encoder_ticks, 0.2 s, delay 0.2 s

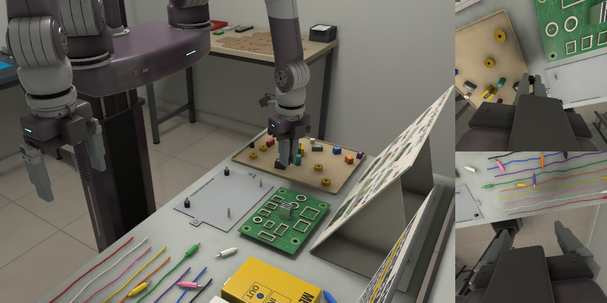R joints 45 20 21 112 0 27 -46, 299 -428 243, 0 1 -100, 0 -100 -1, 94. L joints -17 55 21 89 -1 15 -11, 447 74 73, 1 0 -100, -47 -88 -1, 12. Torso joints 827. Base. Camera 833 -740 606, -50 71 -50, 82 57 -2
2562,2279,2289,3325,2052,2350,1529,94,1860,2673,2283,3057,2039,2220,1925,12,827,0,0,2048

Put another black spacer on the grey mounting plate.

2561,2278,2289,3326,2052,2349,1531,94,1748,2675,2306,3073,2054,2184,1993,0,827,0,0,2048
